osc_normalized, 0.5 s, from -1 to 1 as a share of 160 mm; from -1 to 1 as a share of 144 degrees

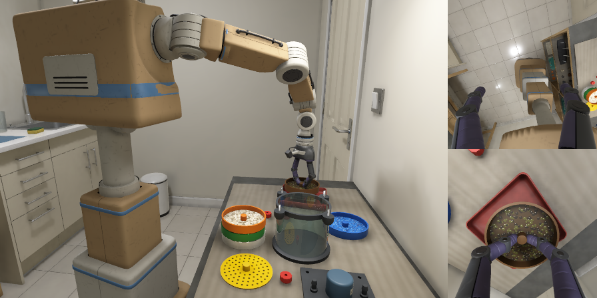R 368 -532 76, 0 1 -100, 59 81 1, 12, tips 0 -16 145, 0 14 146. L 327 117 444, 0 0 -100, 0 -100 0, 126, tips 0 75 146, 0 -74 147. Base. Camera -637 -674 467, 88 40 -25, 41 -91 -2

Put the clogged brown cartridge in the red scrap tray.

[-0.023, -0.028, -0.053, 0.000, 0.000, 0.000, 1.00, 0.000, 0.000, 0.000, 0.000, 0.000, 0.000, 0.000, 0.000, 0.000, 0.000, 0.000, 0.000, -1.00, 0.000, 0.000, 0.000, 0.000, 0.000, 0.000, 0.000, 0.000, 0.000]
